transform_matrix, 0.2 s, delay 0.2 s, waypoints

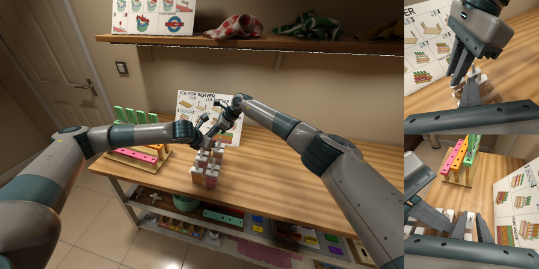R 748 155 998, 1 57 -82, 100 -2 0, 26. L 705 116 993, 64 -30 -71, -42 -91 0, 0. Base. Head 14 37. Camera 142 23 1490, 77 20 -61, 25 -97 0
right matrix: 0.013 1.000 0.008 0.748 0.820 -0.015 0.572 0.155 0.572 -0.001 -0.820 0.998; gripper: 0.026
left matrix: 0.645 -0.419 0.639 0.705 -0.296 -0.908 -0.297 0.116 0.705 0.002 -0.710 0.993; gripper: 0.000
base: 0.000 0.000 0.000
head: 0.250 0.645

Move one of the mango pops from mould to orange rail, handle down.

right matrix: 0.004 1.000 0.011 0.748 0.820 -0.010 0.572 0.155 0.572 0.007 -0.820 0.988; gripper: 0.001
left matrix: 0.641 -0.418 0.644 0.710 -0.296 -0.909 -0.295 0.113 0.708 -0.001 -0.706 0.965
base: 0.000 0.001 0.000
head: 0.250 0.647
